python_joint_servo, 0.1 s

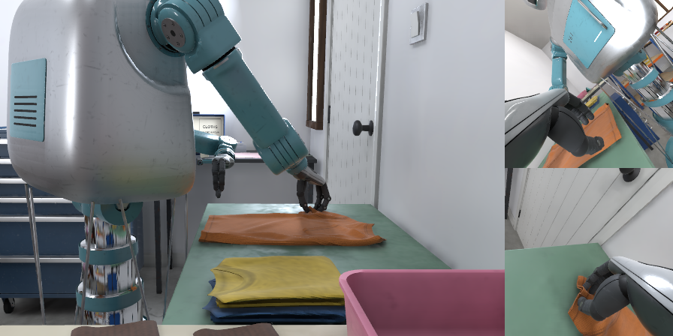R joints 39 17 -50 79 1 -75 69, 553 -161 794, 0 0 -100, 92 -39 0, 16, tips 16 35 122, 21 64 124, 4 68 124. L joints 50 13 -60 51 115 -96 -107, 359 29 852, -41 -40 -82, 56 60 -57, 35, tips 15 -22 124, 21 -72 125, 4 -72 125. Torso joints 348. Base. Camera -451 -872 1097, 72 68 -15, 69 -73 1
right.servo_j([0.675, 0.296, -0.877, 1.381, 0.013, -1.316, 1.207])
right.gripper.move(0.016)
right.move_thumb(0.016, 0.035, 0.122)
right.move_index(0.021, 0.064, 0.124)
right.move_middle(0.004, 0.068, 0.124)
left.servo_j([0.878, 0.226, -1.049, 0.897, 2.009, -1.675, -1.866])
left.gripper.move(0.035)
left.move_thumb(0.015, -0.022, 0.124)
left.move_index(0.021, -0.072, 0.125)
left.move_middle(0.004, -0.072, 0.125)
torso.move(0.348)
base.move(0.000, 0.000, 0.000)

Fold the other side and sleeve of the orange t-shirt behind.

right.servo_j([0.674, 0.292, -0.879, 1.370, 0.012, -1.310, 1.209])
right.gripper.move(0.021)
right.move_thumb(0.015, 0.030, 0.124)
right.move_index(0.021, 0.065, 0.125)
right.move_middle(0.004, 0.066, 0.125)
left.servo_j([0.879, 0.225, -1.049, 0.893, 2.009, -1.677, -1.868])
left.gripper.move(0.036)
